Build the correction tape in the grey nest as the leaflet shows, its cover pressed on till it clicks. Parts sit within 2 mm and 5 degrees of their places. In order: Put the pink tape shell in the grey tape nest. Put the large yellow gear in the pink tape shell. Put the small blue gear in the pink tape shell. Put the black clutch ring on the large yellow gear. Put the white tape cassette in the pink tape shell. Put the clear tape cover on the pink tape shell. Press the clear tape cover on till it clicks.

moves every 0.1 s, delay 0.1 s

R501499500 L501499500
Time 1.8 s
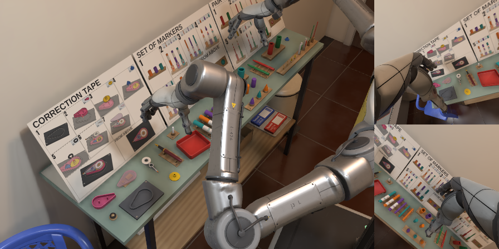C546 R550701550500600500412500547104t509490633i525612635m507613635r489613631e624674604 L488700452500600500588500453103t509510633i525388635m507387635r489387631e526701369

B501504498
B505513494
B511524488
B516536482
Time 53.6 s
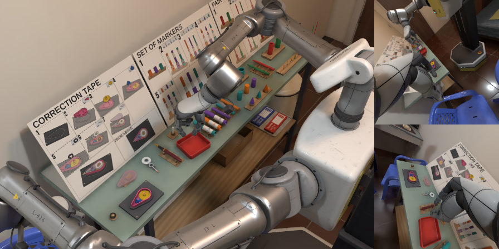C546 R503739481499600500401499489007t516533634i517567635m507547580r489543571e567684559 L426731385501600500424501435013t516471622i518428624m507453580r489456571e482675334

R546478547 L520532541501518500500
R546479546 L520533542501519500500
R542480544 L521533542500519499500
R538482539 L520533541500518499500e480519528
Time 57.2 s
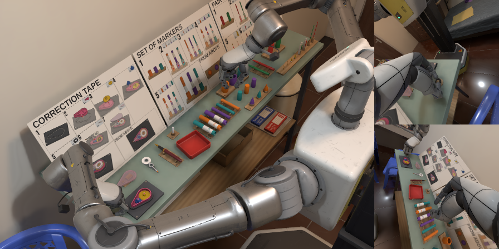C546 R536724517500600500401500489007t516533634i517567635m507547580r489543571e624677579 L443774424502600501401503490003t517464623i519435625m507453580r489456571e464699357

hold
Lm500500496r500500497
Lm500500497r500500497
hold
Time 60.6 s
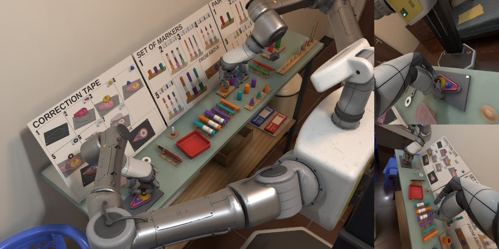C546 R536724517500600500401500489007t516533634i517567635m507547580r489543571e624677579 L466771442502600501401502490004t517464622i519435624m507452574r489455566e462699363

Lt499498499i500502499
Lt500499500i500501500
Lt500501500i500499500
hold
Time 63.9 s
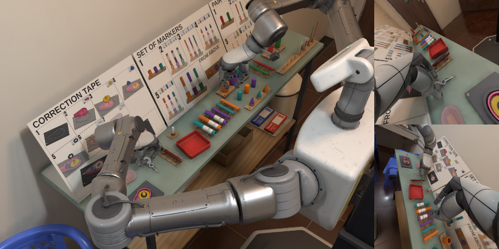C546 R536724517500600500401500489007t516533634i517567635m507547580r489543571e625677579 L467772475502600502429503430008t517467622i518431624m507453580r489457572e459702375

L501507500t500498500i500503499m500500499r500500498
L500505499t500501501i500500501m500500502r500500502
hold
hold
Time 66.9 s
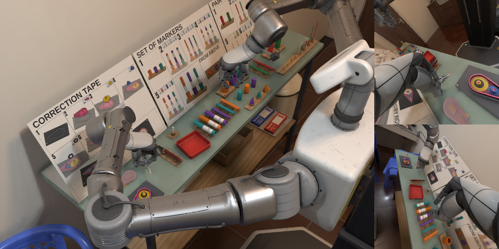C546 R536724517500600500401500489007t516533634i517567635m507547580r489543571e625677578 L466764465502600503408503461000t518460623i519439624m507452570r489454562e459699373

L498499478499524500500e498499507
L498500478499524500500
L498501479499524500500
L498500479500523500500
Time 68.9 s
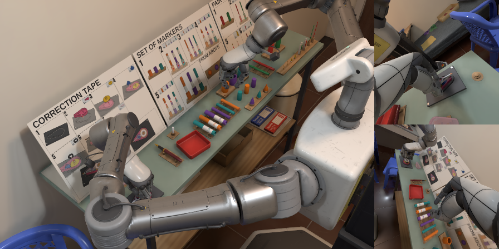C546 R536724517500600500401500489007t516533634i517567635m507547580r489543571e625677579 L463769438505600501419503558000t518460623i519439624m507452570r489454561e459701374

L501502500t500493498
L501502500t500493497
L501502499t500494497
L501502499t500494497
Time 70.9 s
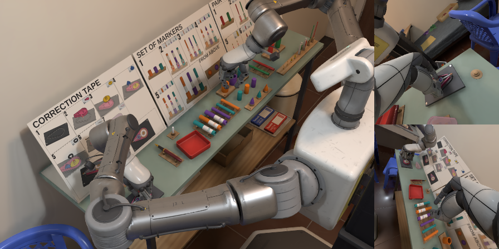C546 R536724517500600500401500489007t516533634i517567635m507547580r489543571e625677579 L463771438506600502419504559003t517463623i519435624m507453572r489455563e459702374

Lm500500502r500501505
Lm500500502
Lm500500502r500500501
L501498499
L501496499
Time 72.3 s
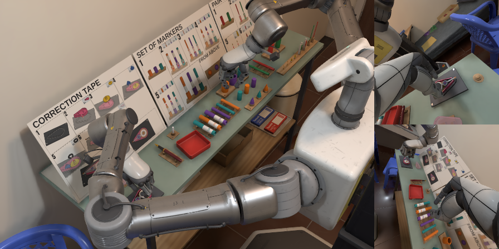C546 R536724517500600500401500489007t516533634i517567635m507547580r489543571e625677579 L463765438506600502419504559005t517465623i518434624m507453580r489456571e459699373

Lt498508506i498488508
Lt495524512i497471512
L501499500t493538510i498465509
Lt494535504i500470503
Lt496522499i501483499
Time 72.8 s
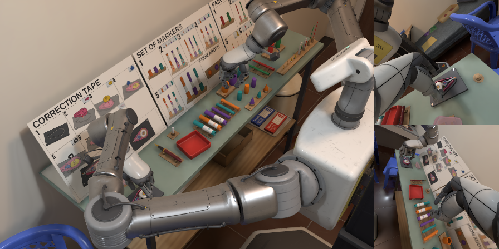C546 R536724517500600500401500489007t516533634i517567635m507547580r489543571e625677579 L463765438506600502419504559040t513486634i515407636m507453580r489456571e459699373

Li501491498
Lt499505499
hold
L500499502500501501500t501495500i500502500e498497505
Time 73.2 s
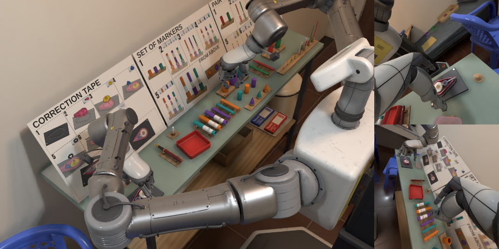C546 R536724517500600500401500489007t516533634i517567635m507547580r489543571e625677579 L463765438506600502419504559070t509509633i517391635m507453580r489456571e459699373

L498498506500502501500t502490501i500505500e498495511
L495496514500504502500t502488501i500508500e496492521
L491495522500506502500t502489500i500505499e496486530
L488495530500508503500t502489500e496484540
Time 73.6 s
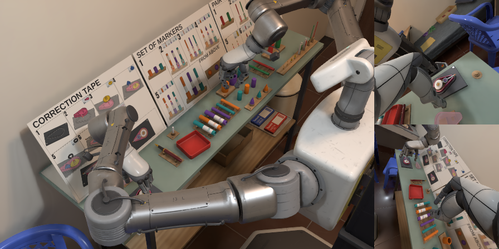C546 R536724517500600500401500489007t516533634i517567635m507547580r489543571e625677579 L462764441504600502421502561058t510500634i517398637m507453580r489456571e458697377

L486494535500510504500t502490500i500504499e498483545
L487494533500510504500t502490500i500507499e500485544
L488496528501508504500t501497500i500510500e502488535
L492500519501506503500t500497500i499510500
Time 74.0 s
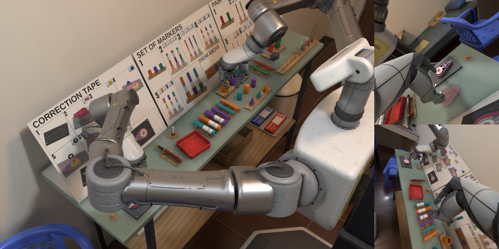C546 R536724517500600500401500489007t516533634i517567635m507547580r489543571e624677579 L455762455501600501430500571043t512488634i517405635m507453580r489456571e457690395

L496504509t500498500i499505500
L499505503i500503500
hold
Lt499503500
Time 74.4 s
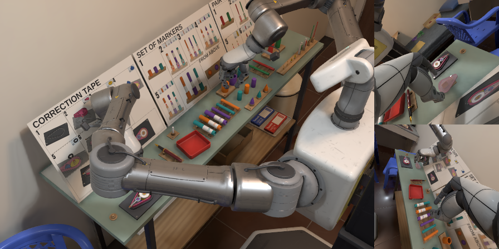C546 R536724517500600500401500489007t516533634i517567635m507547580r489543571e625677579 L452764461499600501434498575035t513485634i516414635m507453580r489456571e457689401

Lt500498500i501506500m499500499r500500499
Lt500501500i500501500m499500500r500500501
L501502499t500501500
L501507499t500499500i499497500m500500501r500500501
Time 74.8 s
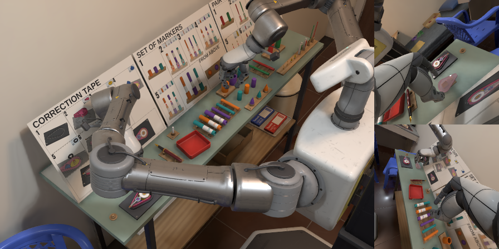C546 R536724517500600500401500489007t516533634i517567635m507547580r489543571e625677579 L452764461498600502434498575033t513485634i517417636m506453579r489457571e457689401

L501511499
L501512499501500500500
L501511499
L500510499
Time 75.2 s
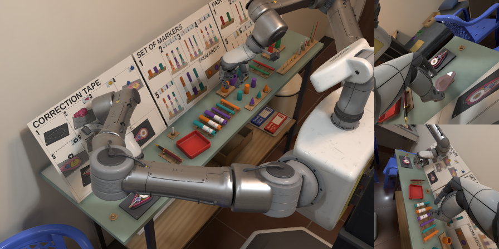C546 R536724517500600500401500489007t516533634i517567635m507547580r489543571e625677579 L453769460498600502434497575033t513484634i516415636m506453580r489457572e457692401

L500508500
L501506500
hold
L501500499
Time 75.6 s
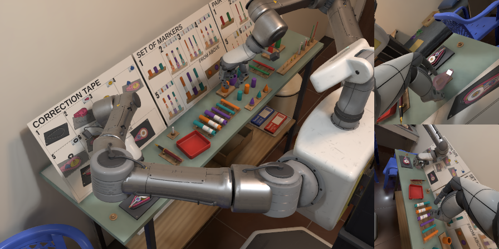C546 R536724517500600500401500489007t516533634i517567635m507547580r489543571e625677579 L452772461498600502434497575033t513484634i516415636m506453580r489457572e457694402

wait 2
Lt500497500i500504500
Lt501495500i500505500
Li500505500
Lt501496500i500506500
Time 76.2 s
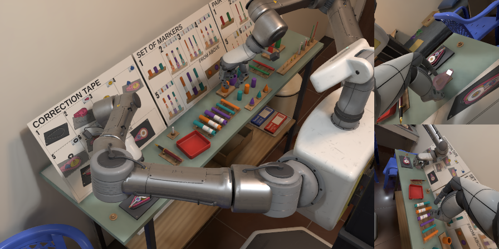C546 R536724517500600500401500489007t516533634i517567635m507547580r489543571e625677579 L452772461498600502434497575030t513481634i516418636m506453580r489457572e457695402

Lt501497500i500506500
Lt501497500i500506500
Li500503499r500500499
Lt500494499i500505499m500500497r500500497
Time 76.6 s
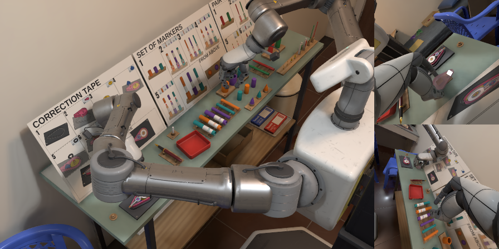C546 R536724517500600500401500489007t516533634i517567635m507547580r489543571e625677579 L452772461498600502434497575025t514479634i516422636m507453580r489457572e457695402

Lt500494499
Lt501492499i501507499m500500496r500500497
Lt500493499m500500497r500500497
Lt500494499m500500497r500500497
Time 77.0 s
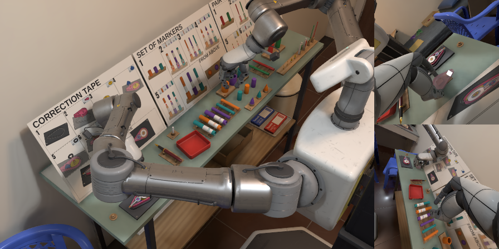C546 R536724517500600500401500489007t516533634i517567635m507547580r489543571e625677579 L452772461498600502434497575024t514478634i516422636m507453577r489456569e457695402

Lt500494499m500500497r500500497
L501496499
L501491499t500494499m500500497r500499498
L504484495
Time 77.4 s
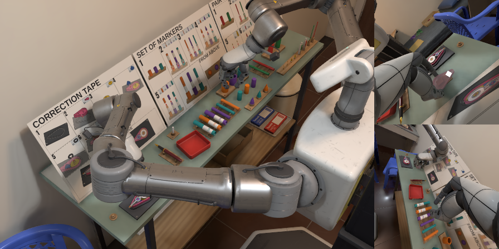C546 R536724517500600500401500489007t516533634i517567635m507547580r489543571e625677579 L452772461498600502434497575024t514478634i516422636m507453573r489456565e457694401

L510479487499500501500e500485489
L517482476e500484479
L524490467499500502500e501487470
L525497465498499502500
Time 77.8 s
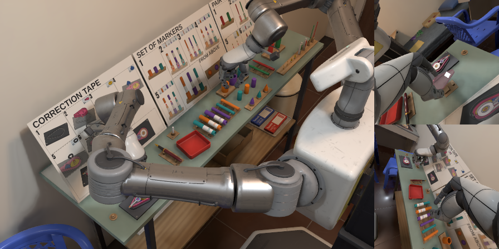C546 R536724517500600500401500489007t516533634i517567635m507547580r489543571e625677579 L456765455497600502434497575024t514478634i516422636m507453571r489455564e457688395

L521501469
L515504478
L509507488499500500500
L504506495
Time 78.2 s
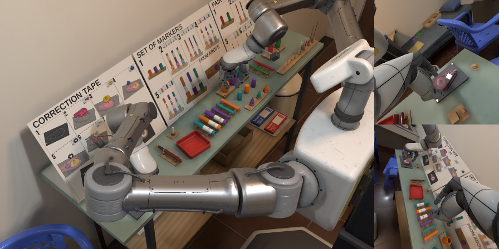C546 R536723517500600500401500489007t516533634i517567635m507547580r489543571e625677579 L465765443494600500433496575024t514478634i516422636m507453571r489455564e458686383

L502502498499500499500
hold
hold
L501500500
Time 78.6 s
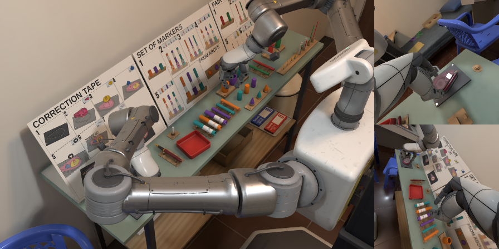C546 R536724517500600500401500489007t516533634i517567635m507547580r489543571e625677579 L466767441495600499433497575024t514478634i516422636m507453571r489455564e458687383

L502501500499499501500
L502502500
L501502500
L500503500
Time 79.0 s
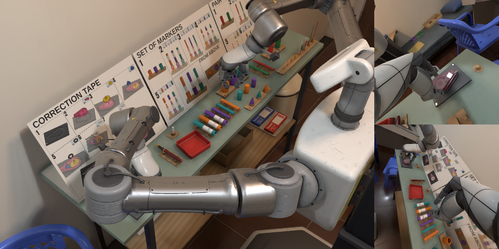C546 R536724517500600500401500489007t516533634i517567635m507547580r489543571e625677579 L466768441494600498433498574024t514478634i516422636m507453571r489455564e458687383

L501503500
L501502500
L501501499
hold
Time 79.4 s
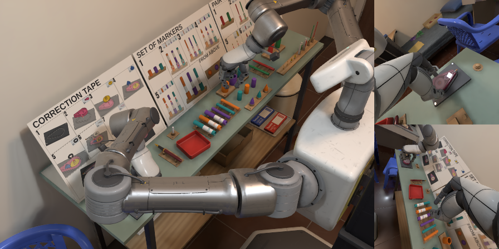C546 R536724517500600500401500489007t516533634i517567635m507547580r489543571e625677579 L466769442494600498433498574024t514478634i516422636m507453571r489455564e458688384

hold
hold
Lt500497500i500503500
Lt500501500i500501500
Li500499500
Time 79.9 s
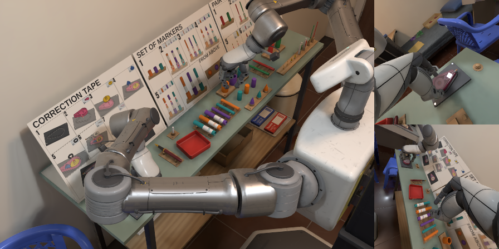C546 R536724517500600500401500489007t516533634i517567635m507547580r489543571e625677579 L466769441494600498433498574024t514478634i516422636m507453571r489455564e458688384

hold
Lt500501500i500499500
Li500499500
Lt499505500i500495500
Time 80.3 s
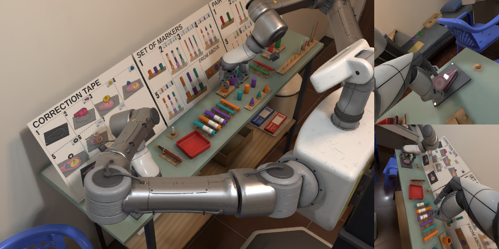C546 R536724517500600500401500489007t516533634i517567635m507547580r489543571e625677579 L466769441494600498433498574027t514480634i516421636m507453571r489455564e458688384

Lt499507500i500491500m500500504r500501504
Lt498510500i500489500m500500506r500501505
Lt499509500i500490500m500500507r500501506
Lt499505500m500500505
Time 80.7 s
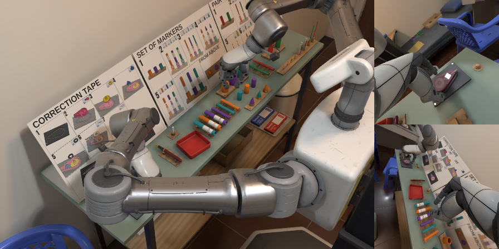C546 R536724517500600500401500489007t516533634i517567635m507547580r489543571e625677579 L466769441494600498433498574040t512488634i516411636m507453576r489457568e458688384

Lr500500502
Lr500500501
Lm500500501
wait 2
L501497500
L501494500
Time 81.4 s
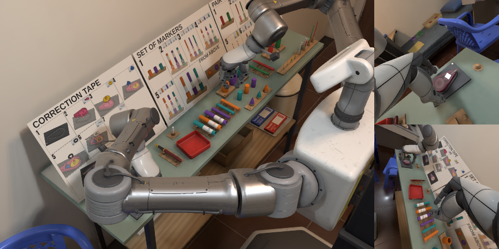C546 R536724517500600500401500489007t516533634i517567635m507547580r489543571e625677579 L466769441494600498433498574046t512492634i516406636m507453580r489457571e458688384

L500491500
L499489500
L495490502501500499500
L490494506501500498500
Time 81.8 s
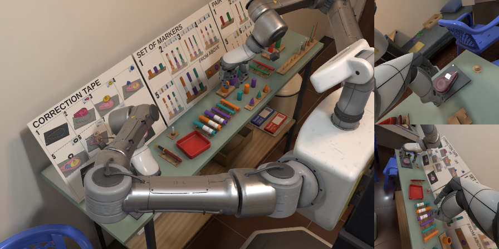C546 R536724517500600500401500489007t516533634i517567635m507547580r489543571e625677579 L466765442494600498433497574046t512492634i516406636m507453580r489457571e458687383

L485498509501500497500
L483499510501500497500e498503514
L486500508501500498500e499501511
L491501505501500499500
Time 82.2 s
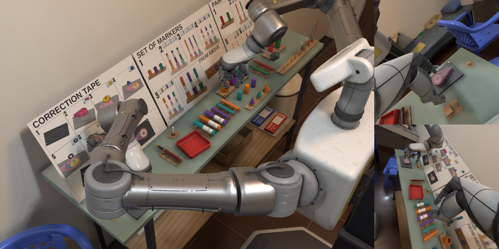C546 R536723517500600500401500489007t516533634i517567635m507547580r489543571e625677579 L459764446499600500433499574046t512492634i516406636m507453580r489457571e458687386

L497502502
L499500501500500500500
hold
hold
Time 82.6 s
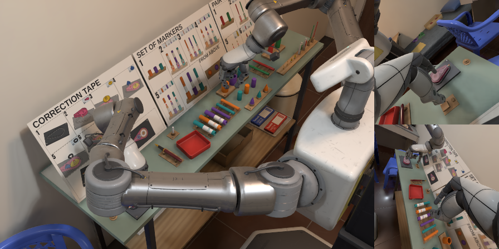C546 R536723517500600500401500489007t516533634i517567635m507547580r489543571e625677579 L457765447500600500433500574046t512492634i516406636m507453580r489457571e457688388

hold
L501501499
L501503499
L501505499
L501505499
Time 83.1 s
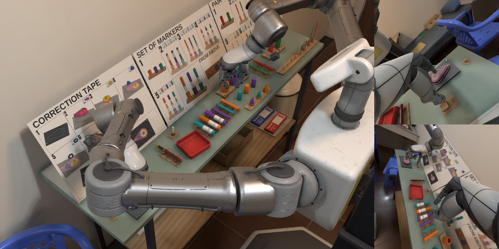C546 R536724517500600500401500489007t516533634i517567635m507547580r489543571e625677579 L457766447500600500433500574046t512492634i516406636m507453580r489457571e457688388

L501506500
L500508500
L500509499
L501511499i500501500
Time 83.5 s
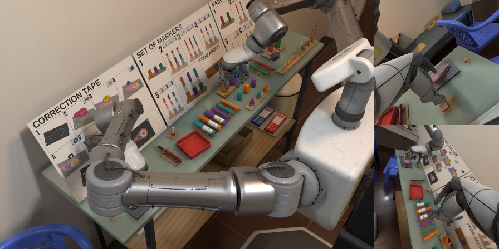C546 R536723517500600500401500489007t516533634i517567635m507547580r489543571e625677579 L457767447501600499433501574046t512492634i516406635m507453580r489457571e457689389

L501512499
hold
hold
L501506499503500502500
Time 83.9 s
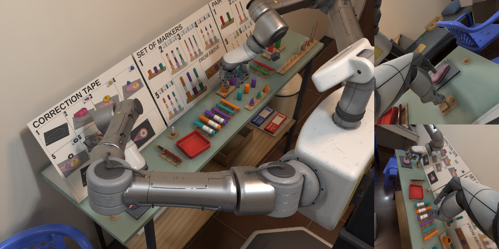C546 R537724517500600500401500489007t516533634i517567635m507547580r489543571e625677579 L458767447502600498433503574046t512492634i516406635m507453580r489457571e457690390

L501500499
L501487498i500501501
L501473497
L500464492e503479489
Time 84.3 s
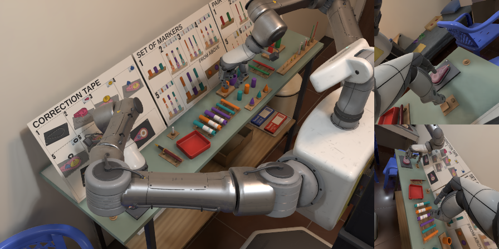C546 R536724517500600500401500489007t516533634i517567635m507547580r489543571e625677579 L457764447501600499433501574046t512492634i516407636m507453580r489457571e457689389

L500463485e504478485
L499469483i500499500
L498477483
L499485487
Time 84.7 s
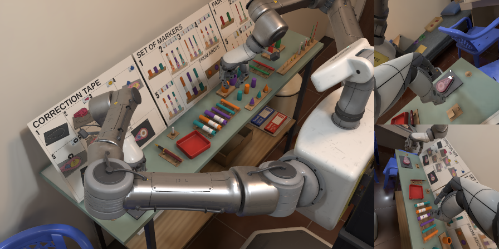C546 R536723517500600500401500489007t516533634i517567635m507547580r489543571e625677579 L457750441500600501433499574046t512492634i516407636m507453580r489457571e459680381

L500490492
hold
L501498499
hold
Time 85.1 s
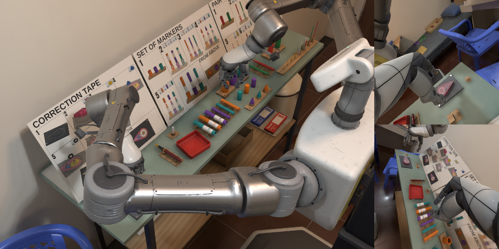C546 R536723517500600500401500489007t516533634i517567635m507547580r489543571e625677579 L457746438500600501433500574046t512492634i516406636m507453580r489457571e460678378

hold
hold
hold
hold
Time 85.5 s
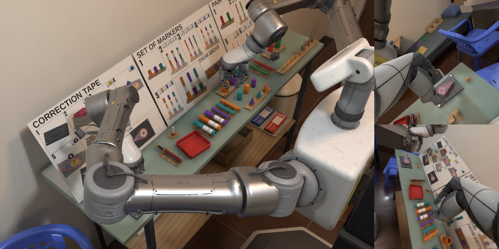C546 R536724517500600500401500489007t516533634i517567635m507547580r489543571e625677579 L457746438500600500433500574046t512492634i516406636m507453580r489457571e460678378

hold
hold
hold
hold
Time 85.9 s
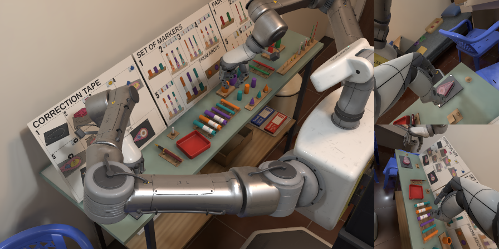C546 R536724517500600500401500489007t516533634i517567635m507547580r489543571e625677579 L457746438500600500433500574046t512492634i516406636m507453580r489457571e460678378

done
